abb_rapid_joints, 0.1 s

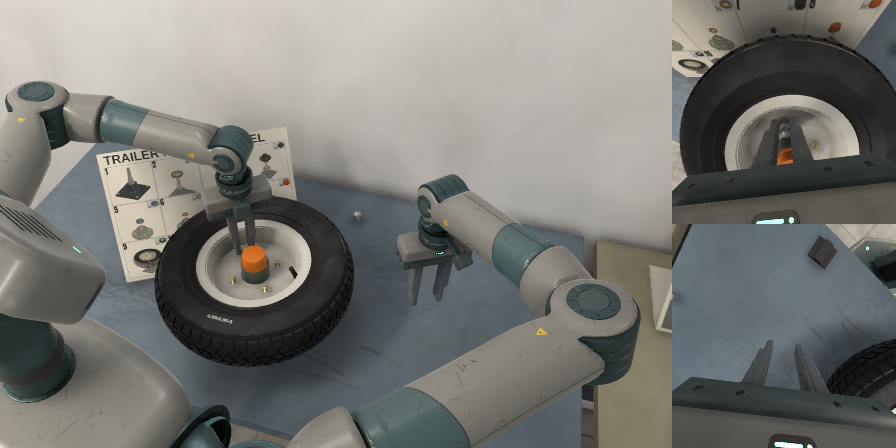R joints 96 38 -106 96 -86 77 15, 635 -221 157, -1 0 -100, -67 75 0, 39. L joints 91 37 -99 109 -92 82 -56, 569 164 156, 0 1 -100, 78 -62 0, 18. Torso joints 747. Base. Camera -67 -404 1086, 61 33 -72, 49 -87 1
T_ROB_R: MoveAbsJ [96.3,38.2,-106.4,96.4,-86.3,77.1,15.3], vmax, fine, tool0;
T_ROB_R: g_MoveTo 39.5;
T_ROB_L: MoveAbsJ [91.3,36.7,-98.8,109.4,-92.2,82.5,-55.9], vmax, fine, tool0;
T_ROB_L: g_MoveTo 18.4;
Set_torso [746.9];
Set_base [0.0,0.0,0.0];

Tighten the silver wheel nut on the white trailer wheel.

T_ROB_R: MoveAbsJ [96.3,38.3,-106.4,96.6,-86.3,77.1,15.5], vmax, fine, tool0;
T_ROB_L: MoveAbsJ [91.6,36.2,-99.3,109.3,-92.3,81.9,-92.9], vmax, fine, tool0;
T_ROB_L: g_MoveTo 0.1;
Set_base [-0.2,0.0,0.0];
